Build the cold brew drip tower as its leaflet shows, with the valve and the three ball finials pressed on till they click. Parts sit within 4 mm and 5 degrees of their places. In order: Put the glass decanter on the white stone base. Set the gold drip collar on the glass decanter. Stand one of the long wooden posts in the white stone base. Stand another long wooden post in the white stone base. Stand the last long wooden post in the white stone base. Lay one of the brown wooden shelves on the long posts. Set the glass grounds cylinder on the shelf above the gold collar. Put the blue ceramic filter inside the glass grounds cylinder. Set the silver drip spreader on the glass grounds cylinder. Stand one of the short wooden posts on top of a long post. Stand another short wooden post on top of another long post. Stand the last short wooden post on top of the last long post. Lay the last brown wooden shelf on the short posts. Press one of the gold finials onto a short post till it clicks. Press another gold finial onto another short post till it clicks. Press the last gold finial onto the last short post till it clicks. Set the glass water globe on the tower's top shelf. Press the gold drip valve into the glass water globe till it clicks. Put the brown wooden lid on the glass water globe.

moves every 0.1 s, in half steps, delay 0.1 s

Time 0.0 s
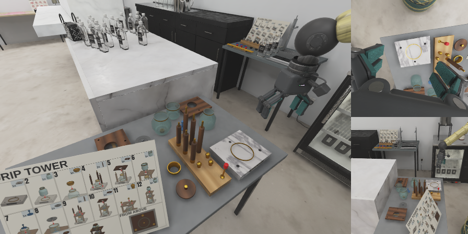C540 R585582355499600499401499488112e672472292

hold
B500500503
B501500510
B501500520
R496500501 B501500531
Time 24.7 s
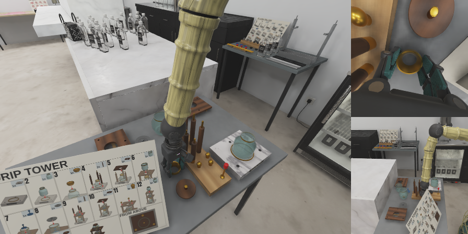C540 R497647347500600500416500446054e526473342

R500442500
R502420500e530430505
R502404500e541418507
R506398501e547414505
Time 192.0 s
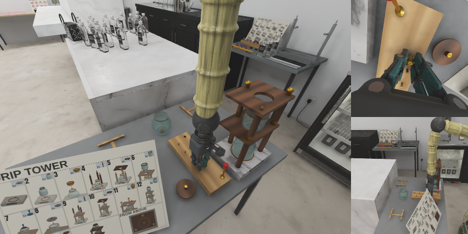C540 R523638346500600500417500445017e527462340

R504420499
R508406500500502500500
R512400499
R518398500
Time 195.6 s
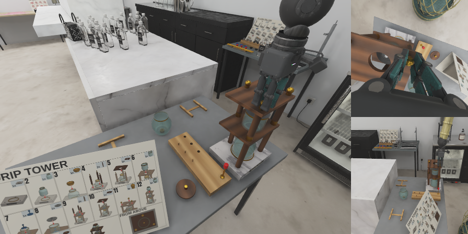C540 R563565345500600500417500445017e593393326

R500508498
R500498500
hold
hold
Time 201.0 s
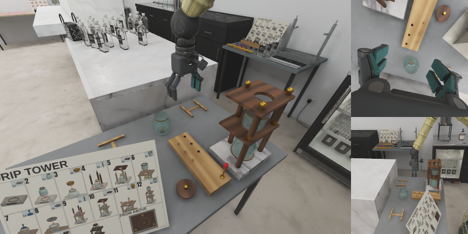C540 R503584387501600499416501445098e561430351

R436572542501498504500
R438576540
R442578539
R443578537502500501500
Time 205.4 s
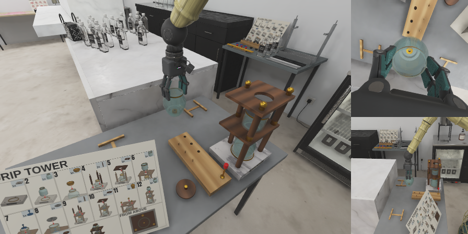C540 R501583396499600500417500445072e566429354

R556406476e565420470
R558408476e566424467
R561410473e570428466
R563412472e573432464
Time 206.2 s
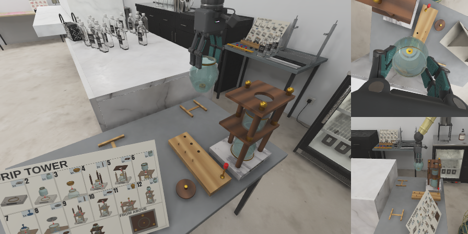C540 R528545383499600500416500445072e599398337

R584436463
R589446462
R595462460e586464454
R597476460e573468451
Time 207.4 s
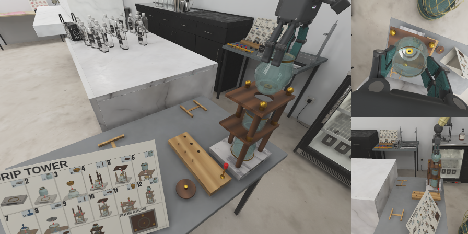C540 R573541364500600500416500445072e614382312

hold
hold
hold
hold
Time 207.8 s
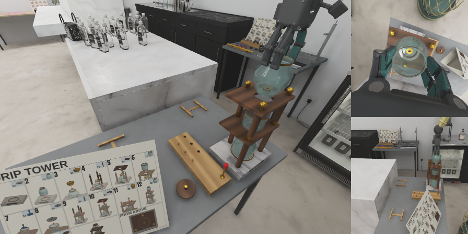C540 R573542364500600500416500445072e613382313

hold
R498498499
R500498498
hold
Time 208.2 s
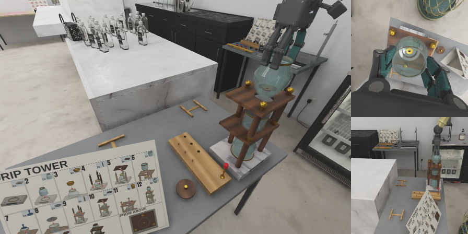C540 R573542364500600500416500445072e613382314

hold
hold
hold
R499500496
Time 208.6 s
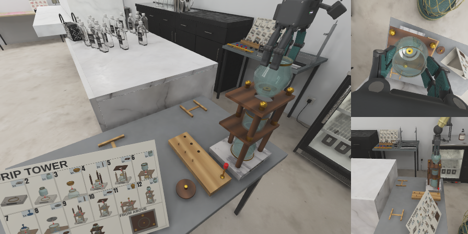C540 R573542364500600500416500445072e613383314

R499504494
R497508495
R497508497
R499508496
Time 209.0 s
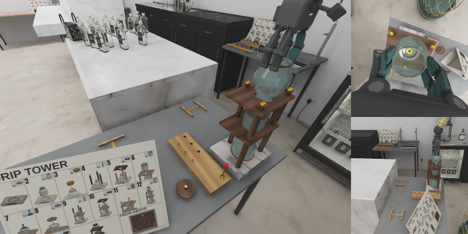C540 R572543364500600500416500445072e612383314

R500508498
R500508500
R500508500
R500508498
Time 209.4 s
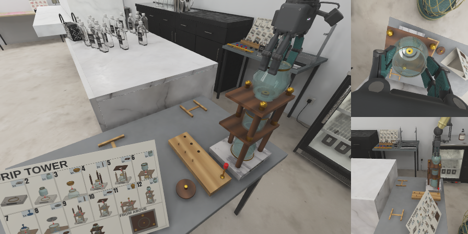C540 R572546363500600500416500445072e610384316

R500508498
R500508498
R500508498
R500508500
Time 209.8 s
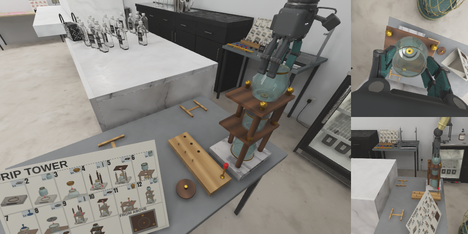C540 R572548363500600500416500445072e609385318

R500506500
R500502498
R500498498
hold
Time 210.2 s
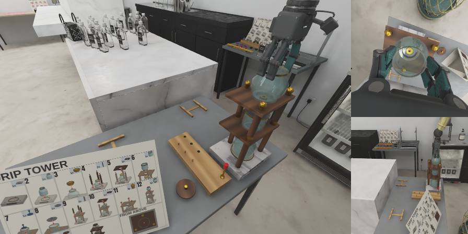C540 R572549363500600500416500445072e609385319

hold
hold
hold
hold
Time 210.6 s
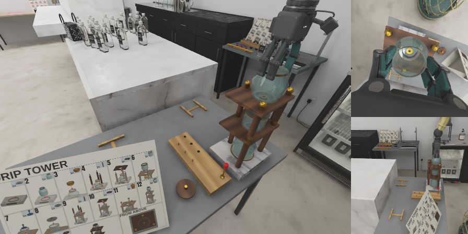C540 R572549363500600500416500445072e608385319

R500500498500500500516
hold
hold
hold
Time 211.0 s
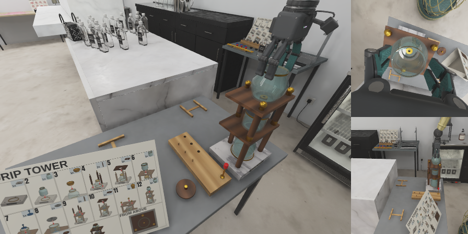C540 R572549363500600500416500445088e608385319

hold
R500498500
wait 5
R501498498
hold
hold
R500500498
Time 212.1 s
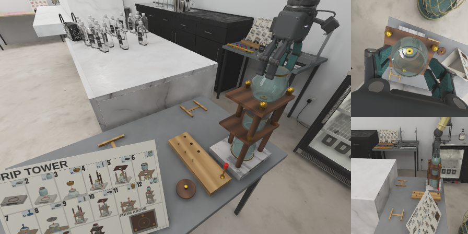C540 R573549363500600500416500445088e608385318

hold
R500496498
R500484498
R497468497
R487452491
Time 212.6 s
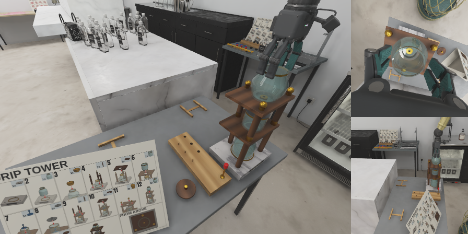C540 R572548363500600500416500445088e609385317

R469448483500500500460
R441460467500500500460
R417476454500500500460
R409496448500500500464
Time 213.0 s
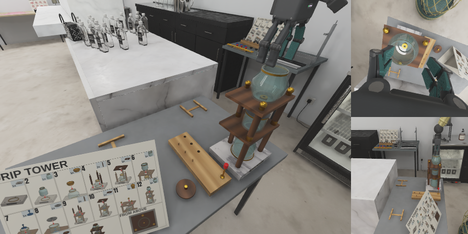C540 R563537358500600500416500445054e607380306

R415516447
R431546447
R451572450
R471590456
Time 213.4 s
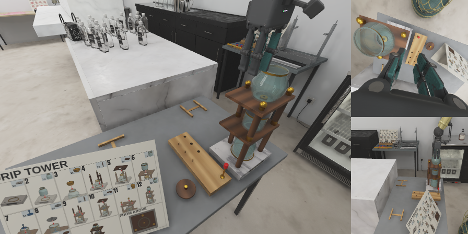C540 R548541348501600501416501445032e594382303

R485598463
R496602468499498502500
R503604470
R505606472
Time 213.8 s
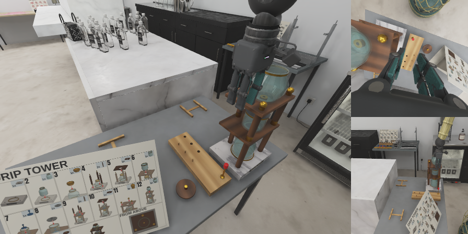C540 R543562340501600500417501445032e575392311

R504606476
R502604483
R502604489
R503606495
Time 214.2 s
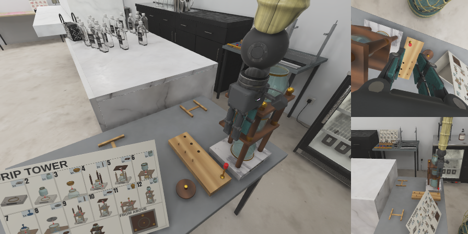C540 R544585335500600500417500445032e557408323

R501604498
R500592498
R501574498
R502550500
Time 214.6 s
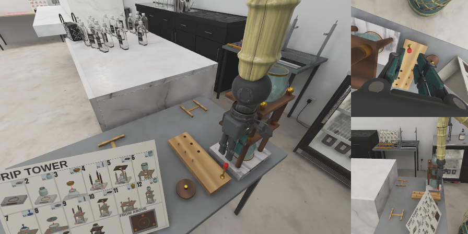C540 R544607334500600500416500445032e542429333

R502530500
R500512500
R500504498
hold
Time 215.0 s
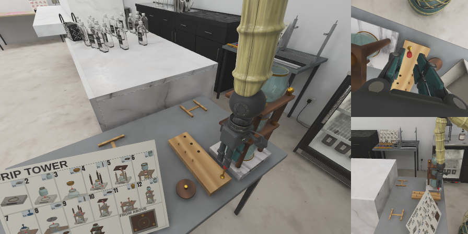C540 R544615334500600500416500445032e539437336

hold
R502506500
R502518500
R502530500
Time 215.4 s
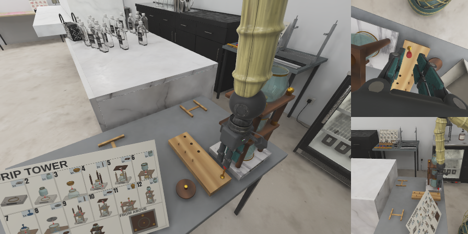C540 R544616334500600500416500445032e538438337

R501536498
R501530498
R500520500
hold
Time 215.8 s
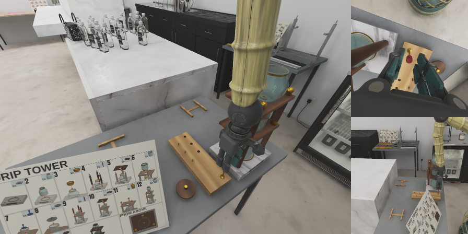C540 R545623334500600500416500445032e535445339

R500502498
R500500498500498500468
hold
hold
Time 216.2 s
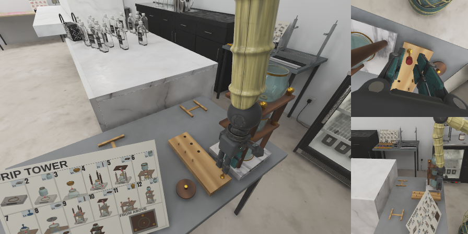C540 R545624334500600500417500445032e535447339

hold
hold
hold
hold
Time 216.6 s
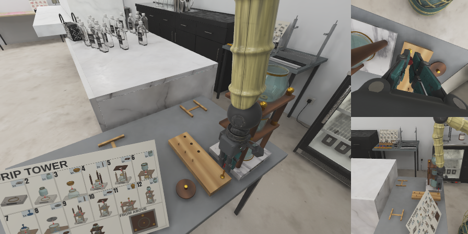C540 R545624334500600500417500444011e535447339

hold
R502486500
R500468500
R500442500
R501418498
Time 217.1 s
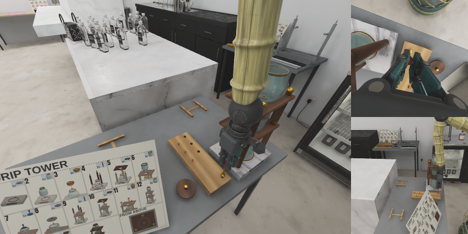C540 R545619334500600500417500444010e536443339

R500402498
R500398500
R500400502
R500402502500502498500
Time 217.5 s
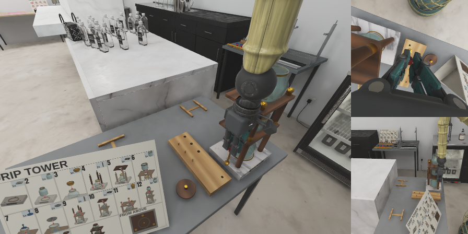C540 R545598334500600500417500444010e546423331

R500402510
R502400518
R502398526
R501398529e591428459
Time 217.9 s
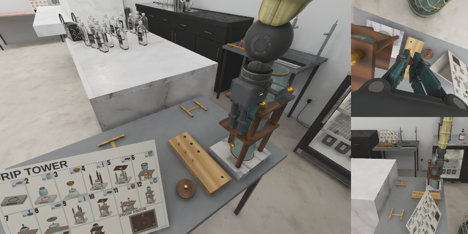C540 R545576337500600500417500445010e562403320

R501398531
R503398530
R503398530
R504400532
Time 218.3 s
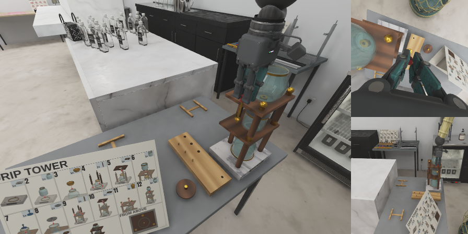C540 R546551344500600500417500444010e587386308

R506400534
R512402534
R518414533
R520428530
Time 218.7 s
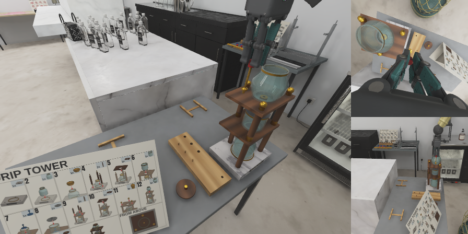C540 R548532350500600500417500444010e600380301

R526436531e503482437
R542436535e452482394
R557440538e444490398
R571458538e464496439
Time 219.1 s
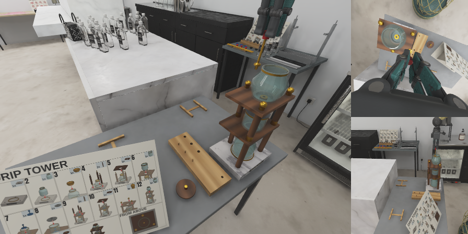C540 R556518358499600499417499444010e602376288

R579486538e478500477
R563522532e464508503
R534552521501500498500e446516522
R508578506e448520548
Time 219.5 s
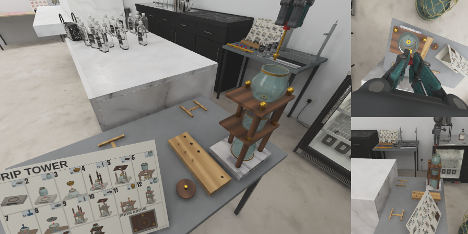C540 R571518365499600499417499444010e596376281

R500592498e461524569
R502592500
R505580503
R502556500
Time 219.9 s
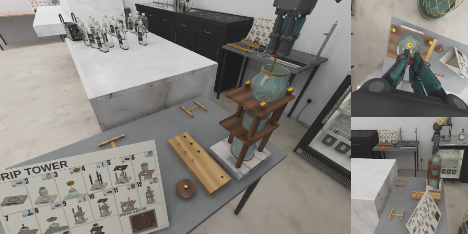C540 R571537365500600500417500444010e587381294

R497532497
R497512495
hold
R502500500
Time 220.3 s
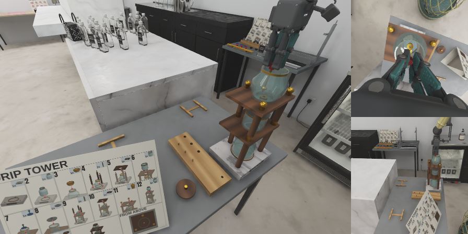C540 R571543365500600500417500444010e586384302

hold
hold
hold
R501500496
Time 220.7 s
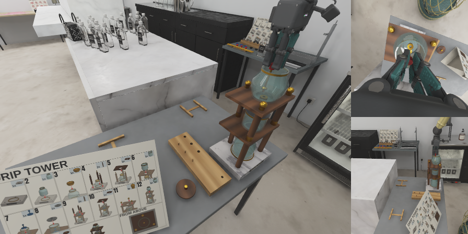C540 R571544365500600500417500444010e586384302

R503504495
R504506493
R504506493
R504506491
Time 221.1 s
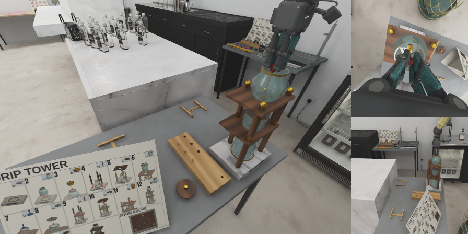C540 R572545364500600500417500445010e586384303

R504506491
R503508495
R500510498
R498510500
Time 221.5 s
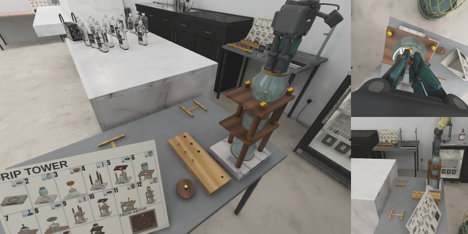C540 R572546363500600500417500445010e586384304

R500510500
R500510498
R500512498
R500514498
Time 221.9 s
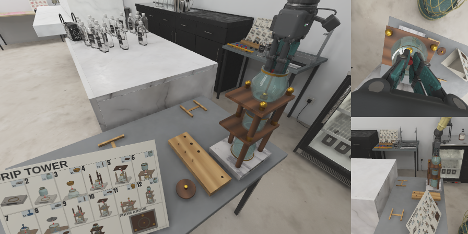C540 R572548363500600500417500445010e586385306

R500500500
hold
hold
R500498498
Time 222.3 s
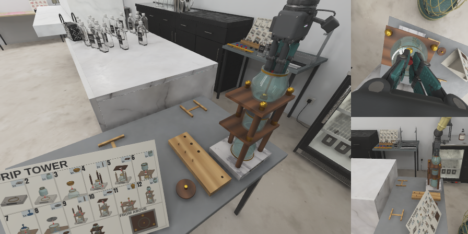C540 R572549363500600500417500445010e586385306

hold
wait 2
R500502498
R500504498
R500508498
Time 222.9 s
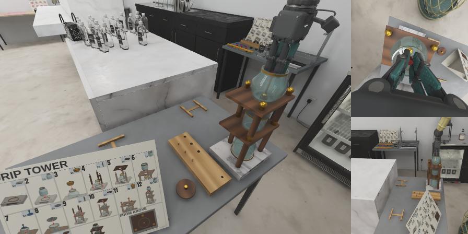C540 R572549363500600500417500445010e585385306

R500512500
R500514500
R500514500
R500514500
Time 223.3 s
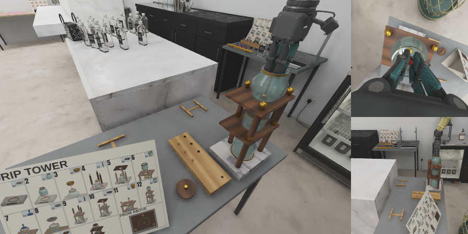C540 R572550363500600500417500444010e585386307

hold
R500500498
hold
R500500500
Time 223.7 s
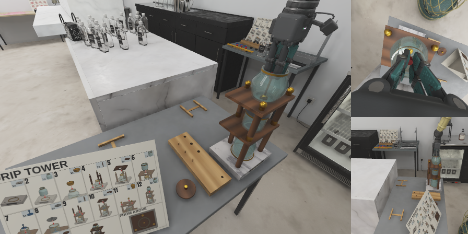C540 R572550363500600500417500445010e585386308

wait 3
R500498498
R500494498
hold
hold
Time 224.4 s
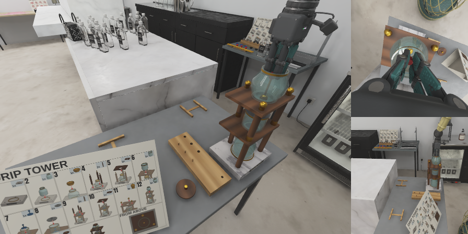C540 R572550363500600500417500445010e585386307

hold
R500500500
R500502500500500500510
R500500498500500500504
